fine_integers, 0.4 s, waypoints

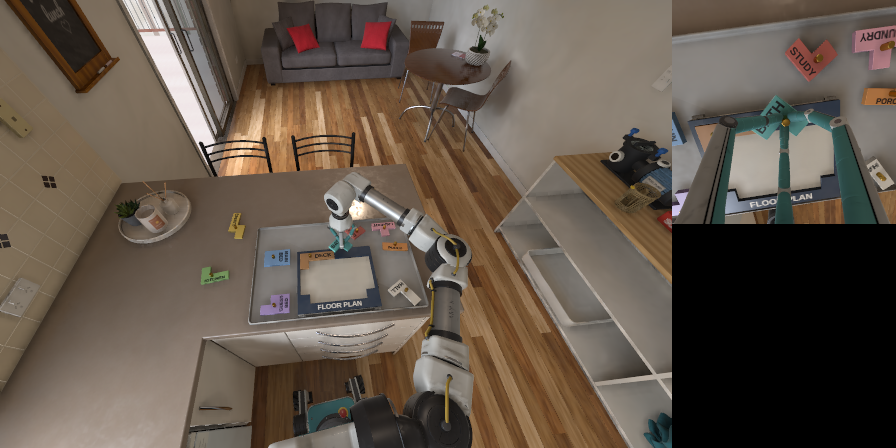R 641 -161 81, 6 -7 -100, -69 -72 1, 7, tips 0 -8 199, 10 7 199, -8 6 199. Base. Camera 88 -22 960, 59 -12 -80, -20 -98 0
64081,-16086,8059,28795,-11498,1264,726,0,-783,19879,1038,651,19933,-834,550,19866,0,0,0

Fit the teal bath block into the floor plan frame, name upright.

57964,-21345,8083,24394,-18812,856,618,0,639,19348,-953,-643,19037,947,-453,19073,-2,-7,0
